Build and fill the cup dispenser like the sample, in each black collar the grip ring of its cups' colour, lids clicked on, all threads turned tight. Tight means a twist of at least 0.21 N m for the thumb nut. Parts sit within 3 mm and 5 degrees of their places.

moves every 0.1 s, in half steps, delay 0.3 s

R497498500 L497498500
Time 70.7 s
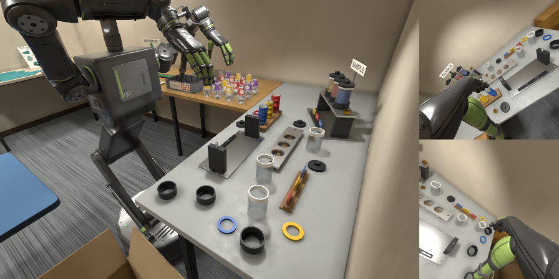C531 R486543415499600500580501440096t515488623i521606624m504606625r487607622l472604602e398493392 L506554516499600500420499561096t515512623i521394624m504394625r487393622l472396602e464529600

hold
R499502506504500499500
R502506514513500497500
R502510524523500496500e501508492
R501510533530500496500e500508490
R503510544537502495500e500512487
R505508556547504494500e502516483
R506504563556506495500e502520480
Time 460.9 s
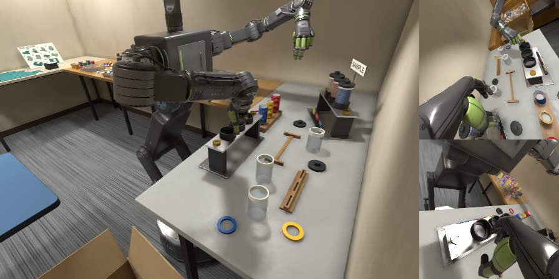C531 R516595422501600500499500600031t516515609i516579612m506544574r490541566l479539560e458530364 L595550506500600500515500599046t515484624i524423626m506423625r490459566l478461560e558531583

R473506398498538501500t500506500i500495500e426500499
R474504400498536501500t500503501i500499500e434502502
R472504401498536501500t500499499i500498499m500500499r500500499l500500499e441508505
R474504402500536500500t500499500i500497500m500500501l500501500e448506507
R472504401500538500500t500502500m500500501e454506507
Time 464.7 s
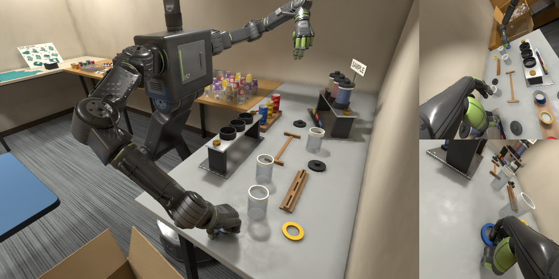C531 R501642352500600500579500562010t518529607i518565607m506544574r490540566l478539560e430550362 L595550506500600500515500599046t515484624i524423626m506423625r490459566l478461560e558531583

Ri500495501
Rt500501500i500495500
Rt500501500i501495500
Rt500502500i501495500
Rt500503500
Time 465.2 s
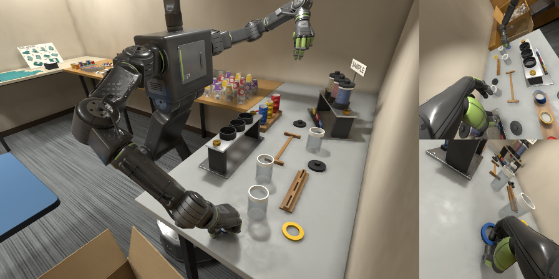C531 R502642352501600500579499562002t518534607i518558608m506543574r490540566l478539560e430550362 L595550506500600500515500599046t515484624i524423626m506423625r490459566l478461560e558531583

Rt500500499i500499500m500500499r500500499l500500499
R494502499500500503500t500503497i500497498m500500497r500500497l501500497
hold
Rt501505498i501496498m500500497r500500497
Rm500500497r500500497l501500497
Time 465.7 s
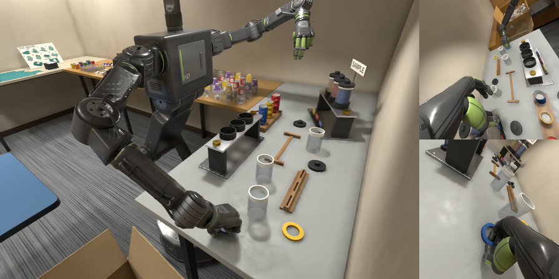C531 R501642352500600500579500562000t518535606i519556607m506544573r490541565l479539559e431550362 L595550506500600500515500599046t515484624i524423626m506423625r490459566l478461560e558531583

Rm500500497
Rm500500497r500500497
Rt500504498m500500497r500500497l500500498
hold
R496498501m500500497r500501497l500500498
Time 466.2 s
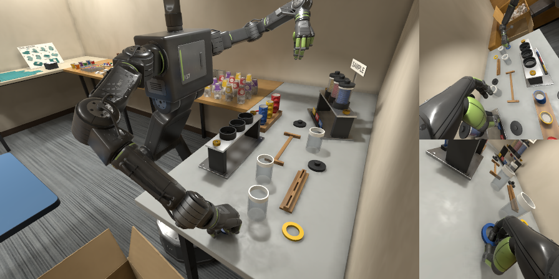C531 R501642352500600500579500562000t518535606i519556607m506544569r490540561l479539555e431550362 L595550506500600500515500599046t515484624i524423626m506423625r490459566l478461560e558531583

R495478504
R498454507500498500500m500500497l500501499
R502430524499494498500i500495498m500501498r499501499l500501499
R506416545500488500500t500503499i500496498
R509414560500482500500t500501500i500497499m500501501r499501500l500501500e479456499
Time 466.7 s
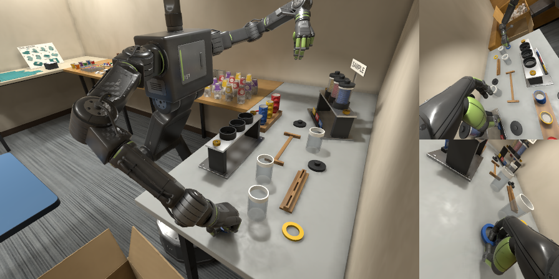C531 R501637353500600500578500562000t518536606i519556607m506544565r491541557l479539552e428548362 L595550506500600500515500599046t515484624i524423626m506423625r490459566l478461560e558531583

R510420572500480500500t500502500m500500502r500501501l500501501e484460500
R511426576500478500500t500503499e492468499
R510432580501476502500t500502500m500500502r500500501
R511436585501476502500t500502499m500500502r500499501l501500501
R513438588502476499500r500499501
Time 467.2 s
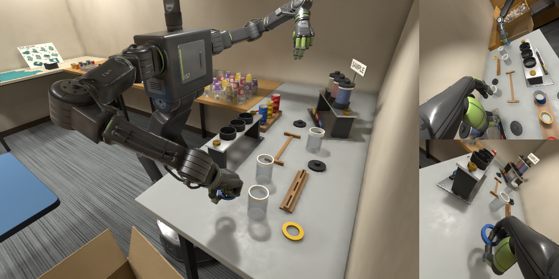C531 R504616369500600499567500574000t518535606i519556608m506544565r490542558l478541553e423538362 L595550506500600500515500599046t515484624i524423626m506423625r490459566l478461560e558530583

R513444591502474499500r500500502l500499501
R513450593501472502500m500500501l500499501e535482495
R514460595501472502500e545478494
R514466598502472499500e551480496
R513474603502472499500e564484499
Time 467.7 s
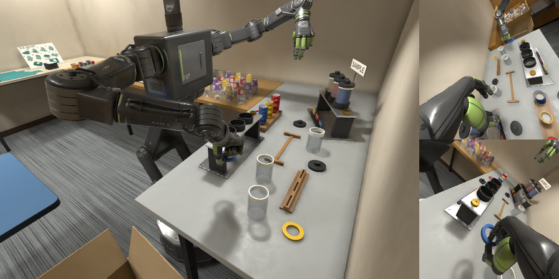C531 R506602391500600500550500587000t518535606i519556608m506544567r490542560l478540554e425534361 L595550506500600500515500599046t515484624i524423626m506423625r490459566l478461560e558531583

R513480603500470500500e577486501
R513484603502470499500e586488507
R514492595502474499500e580492509
R507510567502482499500e563502510
R502524537502490499500
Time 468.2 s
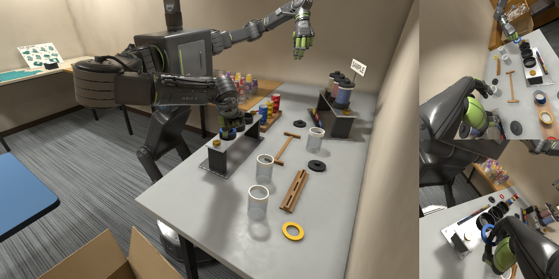C531 R511594421500600499522501598000t518535606i519556608m506544567r490542560l478540554e445528361 L595550506500600500515500599046t515484624i524423626m506423625r490459566l478461560e558530583

R499520514
R497508503500498500500
R496500498
hold
hold
